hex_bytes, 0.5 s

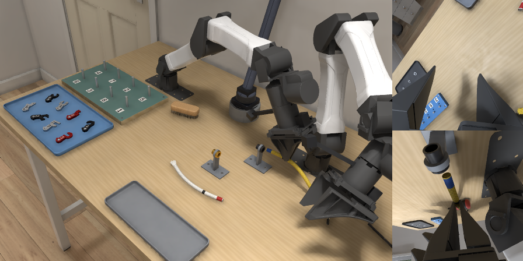R 240 633 716, 37 86 -35, 70 -1 71, 8. L 239 593 514, -55 77 -33, 15 48 87, 75. Camera 710, 1 61 79, 100 -1 0

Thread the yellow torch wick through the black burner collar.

8117BF7F5809804807EC1800800800800800800000
